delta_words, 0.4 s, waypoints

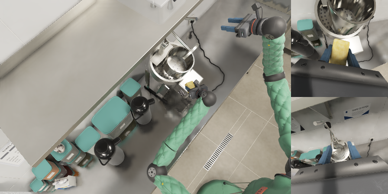R 314 776 731, -67 44 59, 66 1 75, 50. L 168 1177 614, -33 62 71, 93 7 37, 45. Camera 1612, -9 90 42, 99 10 0

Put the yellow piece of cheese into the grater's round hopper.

R right 1 L right 34 up 78 away 61 tipaway 5 ccw 13 tipleft 1 close 3
